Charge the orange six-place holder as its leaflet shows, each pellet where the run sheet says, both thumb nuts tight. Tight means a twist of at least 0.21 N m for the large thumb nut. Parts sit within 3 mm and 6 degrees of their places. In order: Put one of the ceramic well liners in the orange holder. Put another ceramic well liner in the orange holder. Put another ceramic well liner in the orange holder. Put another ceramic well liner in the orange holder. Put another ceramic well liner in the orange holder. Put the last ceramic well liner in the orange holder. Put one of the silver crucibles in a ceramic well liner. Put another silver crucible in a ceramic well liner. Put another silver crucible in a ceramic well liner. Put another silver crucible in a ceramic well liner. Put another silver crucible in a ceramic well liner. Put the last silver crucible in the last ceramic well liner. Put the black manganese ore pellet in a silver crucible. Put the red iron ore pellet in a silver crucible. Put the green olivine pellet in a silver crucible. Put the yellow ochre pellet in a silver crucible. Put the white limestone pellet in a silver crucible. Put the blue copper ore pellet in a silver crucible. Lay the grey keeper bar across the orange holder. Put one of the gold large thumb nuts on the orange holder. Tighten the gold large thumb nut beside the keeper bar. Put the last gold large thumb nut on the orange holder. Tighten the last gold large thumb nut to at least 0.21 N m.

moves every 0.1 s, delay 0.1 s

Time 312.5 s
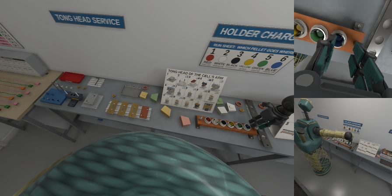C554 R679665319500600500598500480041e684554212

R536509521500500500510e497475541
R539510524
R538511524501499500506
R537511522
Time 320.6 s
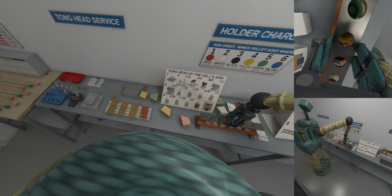C554 R641668324497600500480500402050e670520250

hold
hold
R500498500
R500500500501499500500
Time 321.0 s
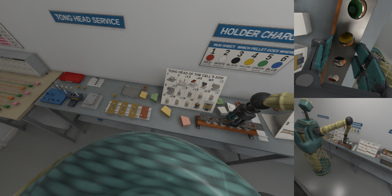C554 R641668324497600500480500402050e670520250

R499501500
R499502500
R499503500e501505502
R499503500
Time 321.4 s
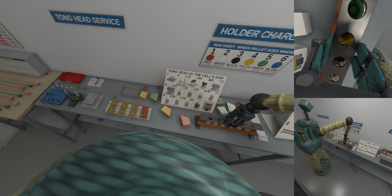C554 R641670324497600501481500402050e671521251

R499502500
R499502500
R499502500
R499502500
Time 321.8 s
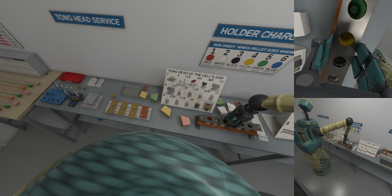C554 R641672324497600501481500402050e671522253

R499502500
R499503499
R499502500
R499500500
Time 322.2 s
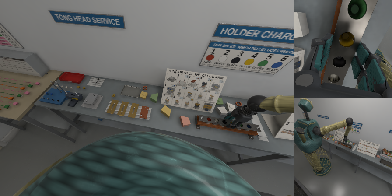C554 R641674324497600501480501402050e671523254

hold
hold
hold
R499498500
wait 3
R499500500500500500510
hold
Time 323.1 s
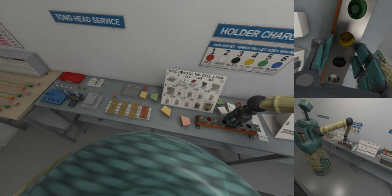C554 R641674324497600501481500402050e671523254

hold
R500499500
hold
R501492500
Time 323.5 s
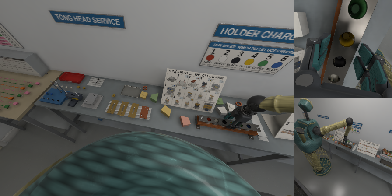C554 R641674324497600501481500402060e671523254

R502483502
R506479506500498500500e501494486
R512481509499496500497
R517487512499491500500
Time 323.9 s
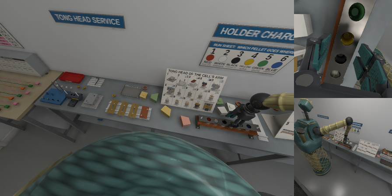C554 R643669325497600501482501402060e671521251

R520494514500485500500
R520499514500482500500e506512496
R520500514500481500500e506513499
R520502513500481500500e505513502
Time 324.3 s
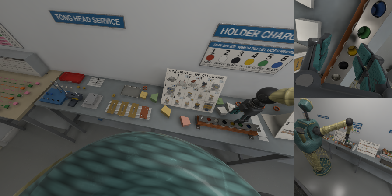C554 R651665331497600500501500400057e673523248

R519503514500481500497e504512503
R519505513500481499500e504513504
R519505514500481499500e503512506
R519505513500481500500e503512506
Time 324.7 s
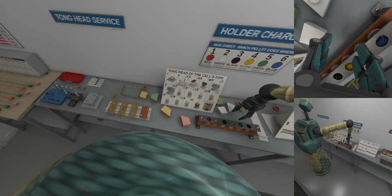C554 R660667337498600499530500405054e675529249

R519505514500481500497e503512505
R519505514501481500500
R520506513501481500500
R520505513501481500500
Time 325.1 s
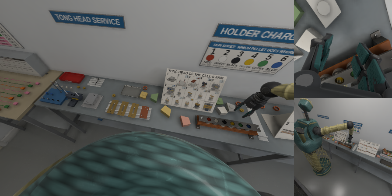C554 R670670344498600499559500419051e676536253

R519505514500481499497
R518506514500481499500e501512509
R518506514501481500500
R519506513501481500500
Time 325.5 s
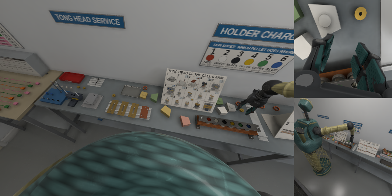C554 R678672349499600499577500437048e676540256

R519505513501481500500
R518506514501481500500
R518507514501481500497
R517508512500483500497
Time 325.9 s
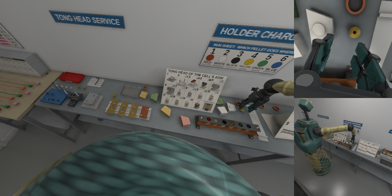C554 R688675355499600500594501465048e676546261

R515509510500487499500e500514509
R508506507501493499500e501511504
R502502502501497500500e500503502
Re500499500
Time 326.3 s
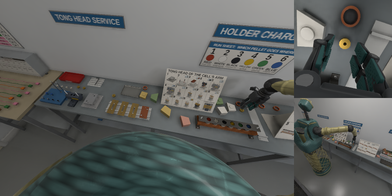C554 R693679359500600500598500480045e676550264

hold
R499500500
R501506499
R502513499
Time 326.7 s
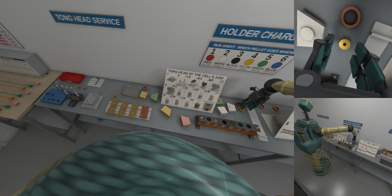C554 R693679359500600500598500481045e676551264

R501519499
R500521499
R500518499
R500513499
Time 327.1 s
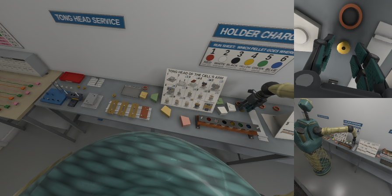C554 R694687359499600500598501481045e676555268

R499507499
hold
R499500500
R499499500500500499477
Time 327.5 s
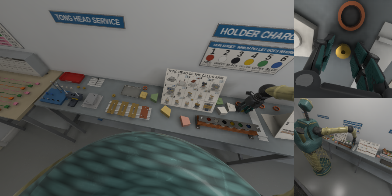C554 R694690359500600500598500481045e675556269

Re501502498
R499499500500500500500
hold
hold
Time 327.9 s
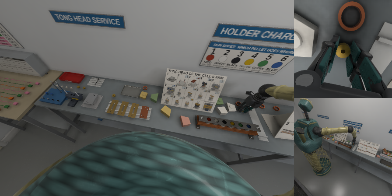C554 R694690359500600500598500481025e676556268

hold
R499488499
R499477497
R498473494500496500500
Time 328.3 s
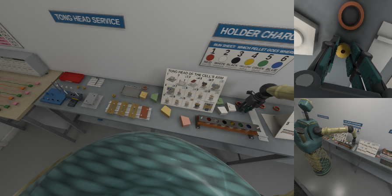C554 R694687358500600500598500481025e676555267

R496476492500491500500
R496479491499486500500
R496482489499482501500e506497479
R496485487499481501500
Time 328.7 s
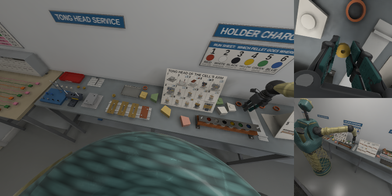C554 R693677355500600500600500497025e678549260

R495486485500481500500
R495486485500481500500
R494488484499481501500
R493489483499481501500e505502477
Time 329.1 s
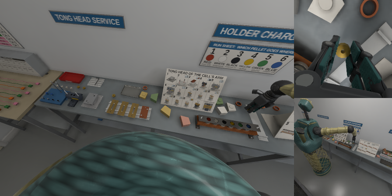C554 R690671347500600500596500529025e680548247

R493490483500482500500e505503475
R494492482500482500500e505505474
R494493482499481500500e504505476
R494494481499481501500e504507475
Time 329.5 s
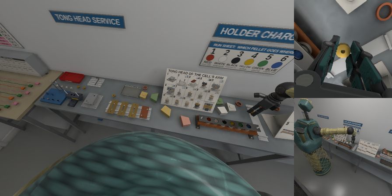C554 R688668340500600500584500555025e682550236

R494493482500481501500e504509473
R494493482500481500500
R493493481499481500500
R493494482499481501500
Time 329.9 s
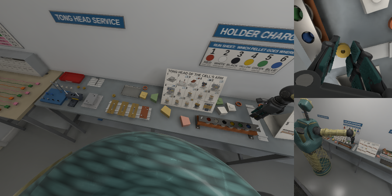C554 R686665332500600500565500576025e684554224

R493495482499481501500
R493495481499481500500
R493494481500481500500e501526469
R493496481500482501500e499529469
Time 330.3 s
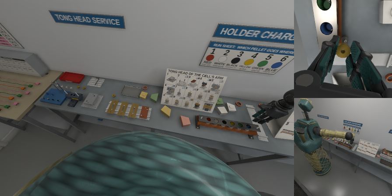C554 R683663324500600500540500592025e685563211

R494500481499483501500e499529472
R494504485499486500500e499526478
R495507489499491500500
R497507494
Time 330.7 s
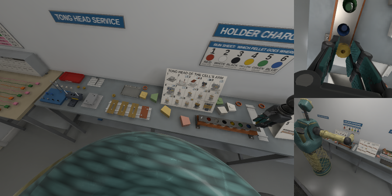C554 R681664318500600500522500598025e684572203

R498501498500499500500
hold
hold
R498499501
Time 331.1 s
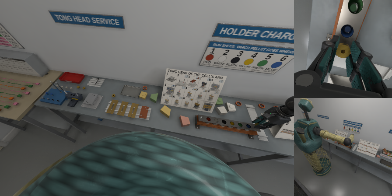C554 R680665317500600500520500598025e682574202

hold
R499499500
R501499499
R503500498
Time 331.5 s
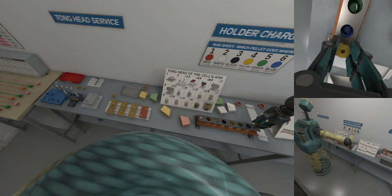C554 R680665317500600500520500598025e682574202

R505500499
R505500499
R505500499
R505501498
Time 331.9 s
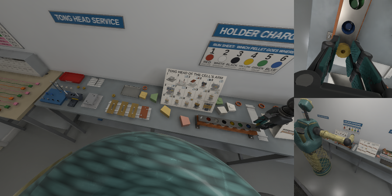C554 R683665316500600500520500598025e683575201

R505500499
R504500499
R503501499
R501502499
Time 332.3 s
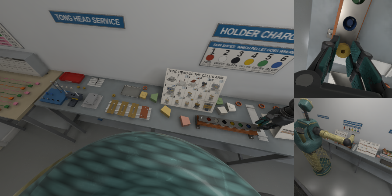C554 R685666316500600500520500598025e683576200

R500503500
R499504500
R499504500
R499503500
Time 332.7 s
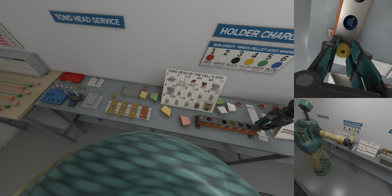C554 R685668316500600500520500598025e683575201

R499503500
R499503500
R499503500
R498503500
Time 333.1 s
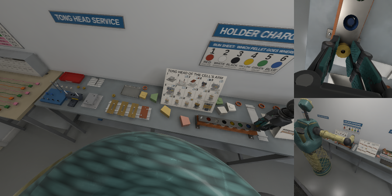C554 R685670316500600500520500598025e683574202

R498503500
R499503500
hold
R499499500
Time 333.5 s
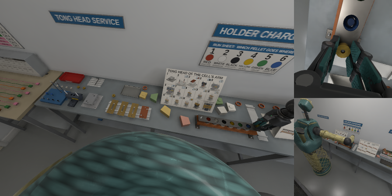C554 R685670316500600500520500598025e683574203

hold
hold
hold
hold
